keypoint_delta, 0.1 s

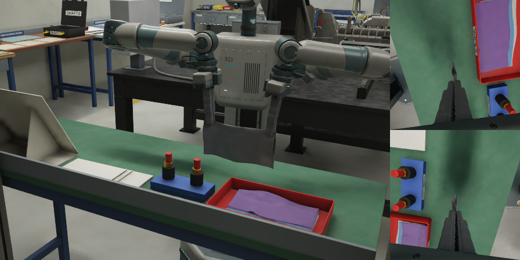R 58 459 1373, 8 99 -10, 45 5 89, 3. L 243 460 1280, -13 99 1, -45 -5 -89, 2. Base. Camera 645, 1 34 94, 100 -1 0

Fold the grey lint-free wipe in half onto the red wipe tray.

R541498476497499492501500500 L541498475498500495502501503 B500500500
